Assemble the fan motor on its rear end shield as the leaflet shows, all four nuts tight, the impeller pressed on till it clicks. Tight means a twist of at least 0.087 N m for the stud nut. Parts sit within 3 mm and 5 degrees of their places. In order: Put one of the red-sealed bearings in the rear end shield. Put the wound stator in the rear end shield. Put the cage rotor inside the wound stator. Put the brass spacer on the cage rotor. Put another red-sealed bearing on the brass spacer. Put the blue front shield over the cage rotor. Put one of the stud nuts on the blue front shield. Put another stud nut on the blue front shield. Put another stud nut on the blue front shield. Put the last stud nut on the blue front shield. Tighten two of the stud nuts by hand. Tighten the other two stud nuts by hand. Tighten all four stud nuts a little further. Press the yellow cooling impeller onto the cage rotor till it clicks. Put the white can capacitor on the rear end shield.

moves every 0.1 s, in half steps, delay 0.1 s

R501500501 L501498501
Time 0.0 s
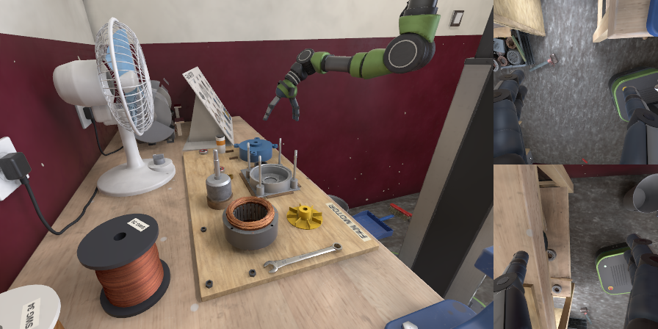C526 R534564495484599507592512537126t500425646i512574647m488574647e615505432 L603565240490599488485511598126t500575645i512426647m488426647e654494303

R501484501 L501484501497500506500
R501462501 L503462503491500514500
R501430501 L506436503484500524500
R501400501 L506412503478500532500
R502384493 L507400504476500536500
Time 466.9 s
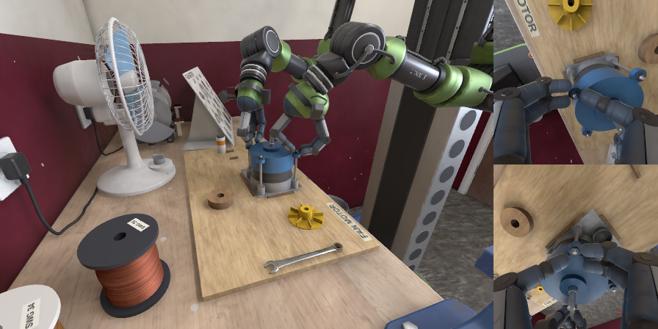C526 R501553387498600494535506593014t500484630i512515631m488515631e568517465 L526553371490599501401490506011t500515629i512487631m488487631e632522383

Lt500495500i500505500m500505500
Li500504501m500504501
Lt500503503i500503502m500498502
Li500504500m500498500
Lt500491494i500507495m500508495
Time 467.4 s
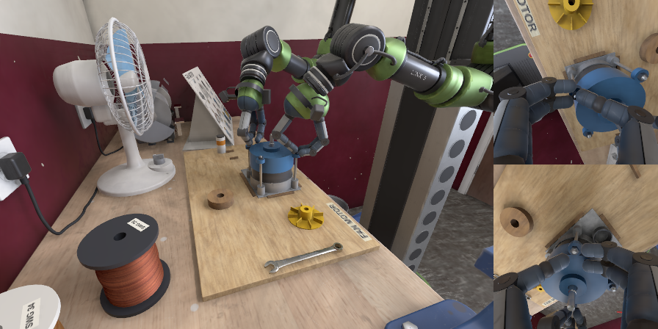C526 R501553387498600494535506593014t500484630i512515631m488515631e568517465 L527554371489599501401489506001t500509628i512492631m488490631e632522383

Lt500486490i500509493m500512493
Lt500489493i500505496m500510495
L501498501500502500500
L501498501500516500500t500490494m500511495
L500498500500530500500t500489493i500502499m500512494
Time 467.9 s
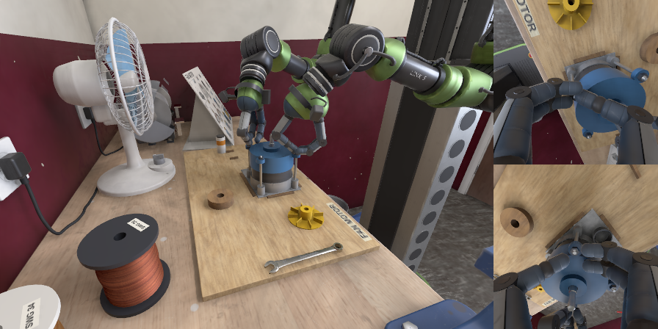C526 R501553387498600494535506593014t500484630i512515631m488515631e568517465 L526554371490599501401490506000t500508628i512499627m488490630e632522383

L499500501500540500500i500503499
L499500501500542500500t500488492i500504498m500513493
L501500501501532501500
L501500501t500487491i500504497m500514492
Li500504497m500515492
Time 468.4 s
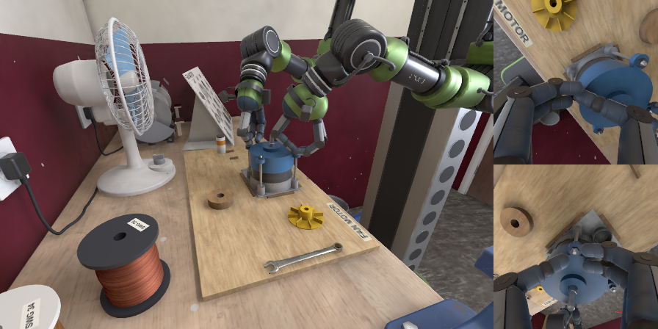C526 R501553387498600494535506593014t500484630i512515631m488515631e568517465 L526554371490599503405490530000t500508628i512499627m488490631e629522382

Li500505497
Lt500486490
hold
L501500501499508501500t500485489i500505496m500516491
L501500501499522501500
L501500501500536500500t500484488i500506496m500517490
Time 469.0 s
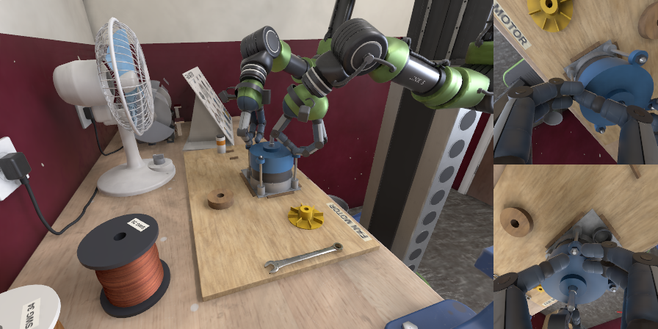C526 R501553387498600494535506593014t500484630i512515631m488515631e568517465 L526554371490599504407489534000t500508628i512500627m488490631e629522382

L501500501500544500500
L501500501500538500500
L501500501500524500500t500483487i500507495m500518489
hold
hold
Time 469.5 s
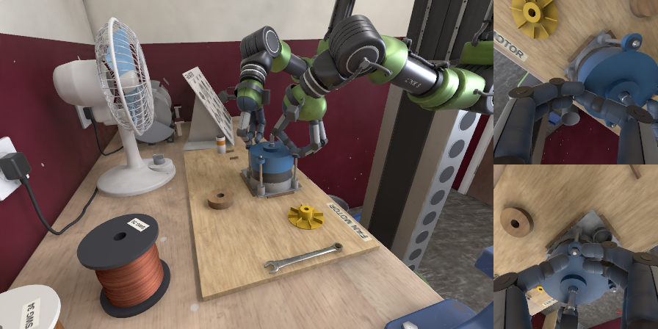C526 R500553387498600494535506593014t500484630i512515631m488515631e568517465 L525554371492599506418490556000t500508628i512501627m488489631e625522381

Lt500482485i500507494m500520488
hold
L503500500500502500500
L501500501500510500500t500481484i500508493m500521487
L501500501500518500500
L501500501499524501500
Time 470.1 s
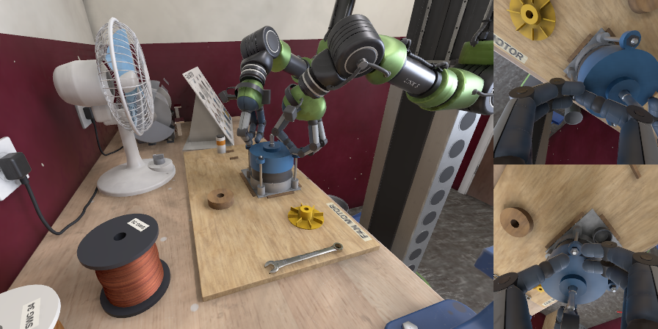C526 R501553387498600494535506593014t500484630i512515631m488515631e568517465 L525554371492599507420490560000t500507628i512501627m488489631e624522381

L501500501499524501500t500480483i500509493m500522486
L501500501500518500500
Lt500479482i500509492m500523485
hold
hold
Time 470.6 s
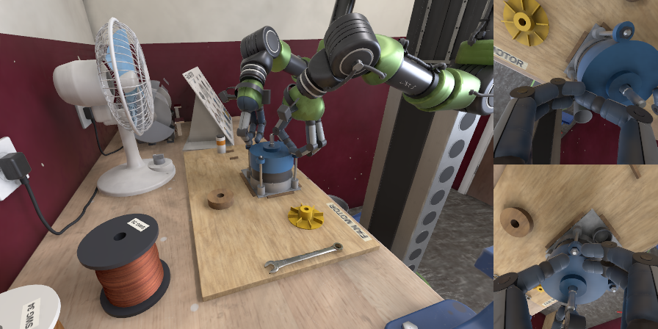C526 R501553387498600494535506593014t500484630i512515631m488515631e568517465 L525554371493600507428490569000t500507628i512502627m488489631e621522380

Lt500483487i500508494m500519489
Lt500494496i500503498m500507497
Lt500501500i500499500m500499500
Lt500502500i500498500m500498500
Lt500504500i500497500m500496500
Lt500502500i500497499m500496500
Li500498500m500496501
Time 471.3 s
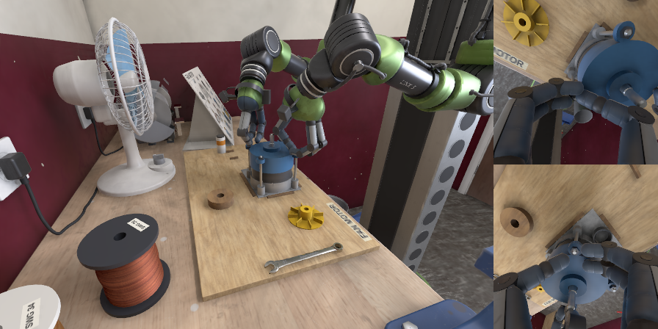C526 R501553387498600494535506594014t500484630i512515631m488515631e568517465 L525554371493599507429490569000t500509628i512500627m488489630e621522380

Lm500496501
L501498501t500503500i500494501m500494501
L503496500500500503500t500504501i500489502m500493501
L504494502t500505502i500489503m500495501
L504494502t500503501m500502500
Lt500502501i500496502
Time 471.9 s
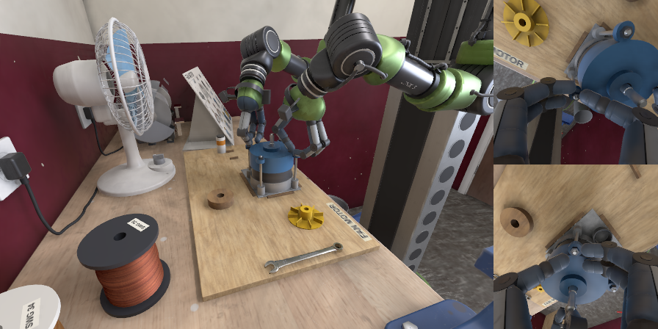C526 R501553387498600494535506593014t500484630i512515631m488515631e568517465 L525554371492599507429489570012t500514629i512490628m488481631e622522380

Li500498501
hold
hold
L503498500500466500500t500498499i500501500m500501499
L503496500499436499500t500494497i500504499m500505498
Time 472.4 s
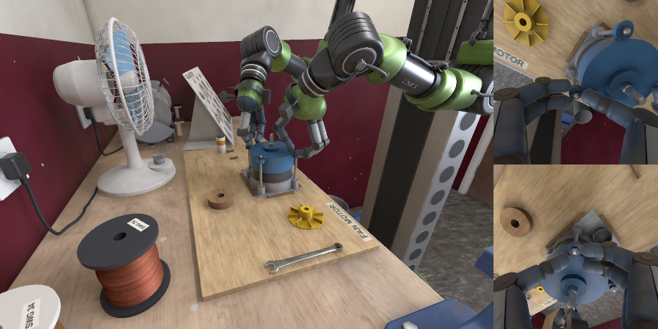C526 R501553387498600494535506593014t500484630i512515631m488515631e568517465 L526553371492599507428489569014t500516629i512486630m488484631e622522381

L503496500500440500500t500498499i500501500m500502499
L501496501499466501500t500494497i500505498m500505498
Lt500502502i500499501m500500501
hold
Lt500504502
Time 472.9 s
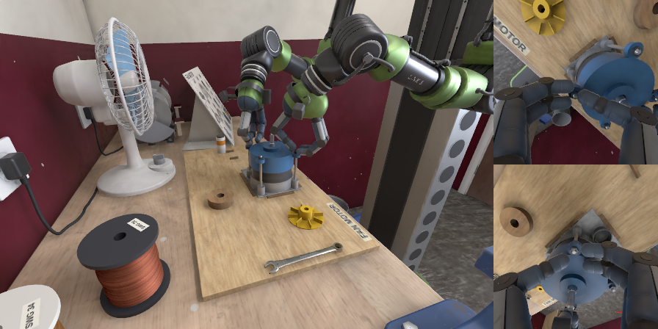C526 R501553387498600494535506593014t500484630i512515631m488515631e568517465 L526553371491599504411490544006t500511628i512489630m488488630e627522382

Lt500502501
L504500502t500498499i500501499m500501499
L504502502t500492495i500506497m500505497
L503504500t500495500i500505500m500505500
hold
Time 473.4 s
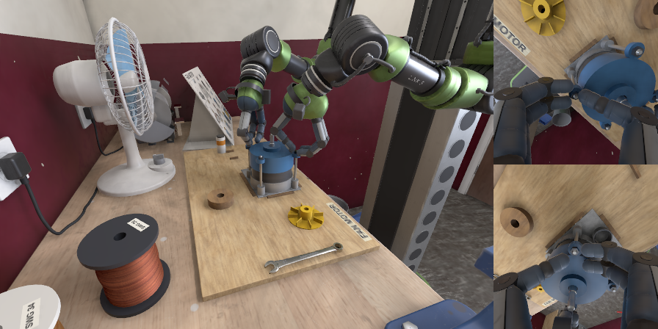C526 R501553387498600494535506593014t500484630i512515631m488515631e568517465 L526553371490599504411490544003t500510627i512490629m488490629e628522382

L501502501t500503503i500503502m500498502
Li500504500
Lt500492494i500506496m500507496
Lt500490494
hold
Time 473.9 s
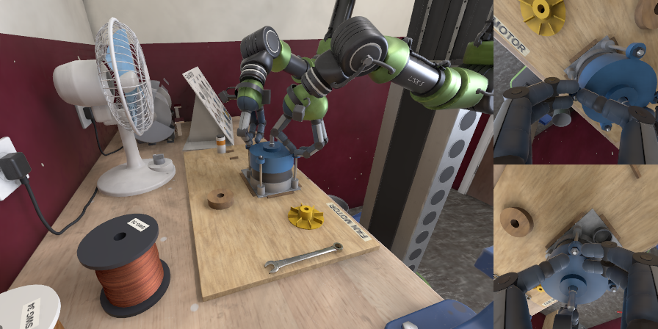C526 R501553387498600494535506593014t500484630i512515631m488515631e568517465 L526554371490599504411490544000t500509628i512496629m488490630e628522382

Li500502499m500508496
L501498501500508500500t500492495m500509496
L501498501500522500500t500491494i500502499
L500498503500536500500i500503499m500510495
L500498503500544500500
L500498503500538500500t500490493i500503498m500511494
